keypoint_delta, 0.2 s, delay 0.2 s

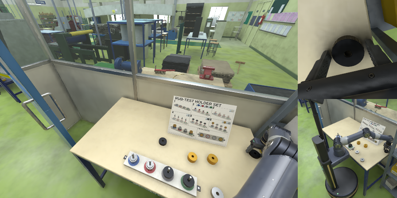R 708 738 368, -1 100 0, 93 1 -37, 70. Base. Camera 753, 0 61 79, 100 0 0

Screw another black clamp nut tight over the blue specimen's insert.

R501500500521501491478500508 B500500500
